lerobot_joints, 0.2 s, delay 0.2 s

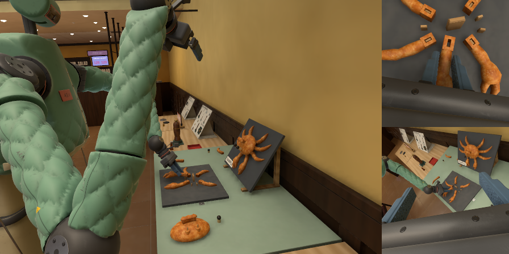R joints 41 43 1 133 -83 86 20, 586 -230 1520, 36 82 -45, 79 -52 -32, 110. L joints 74 59 -125 127 5 -48 -92, 569 236 912, 56 -22 -80, -37 -93 0, 22. Torso joints 910. Camera 527 -973 1469, 9 97 -24, 99 -11 -6
{"right_j1.pos": 41.2, "right_j2.pos": 42.8, "right_j3.pos": 0.7, "right_j4.pos": 133.1, "right_j5.pos": -83.0, "right_j6.pos": 86.2, "right_j7.pos": 20.0, "right_grip.pos": 100, "left_j1.pos": 74.3, "left_j2.pos": 59.2, "left_j3.pos": -124.8, "left_j4.pos": 126.8, "left_j5.pos": 4.7, "left_j6.pos": -48.3, "left_j7.pos": -92.4, "left_grip.pos": 20, "t1.pos": 910.1}

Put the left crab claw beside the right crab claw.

{"right_j1.pos": 41.1, "right_j2.pos": 42.8, "right_j3.pos": 0.7, "right_j4.pos": 133.0, "right_j5.pos": -83.1, "right_j6.pos": 86.2, "right_j7.pos": 20.0, "right_grip.pos": 100, "left_j1.pos": 73.6, "left_j2.pos": 59.1, "left_j3.pos": -124.8, "left_j4.pos": 126.5, "left_j5.pos": 4.1, "left_j6.pos": -48.2, "left_j7.pos": -92.1, "left_grip.pos": 18, "t1.pos": 910.1}
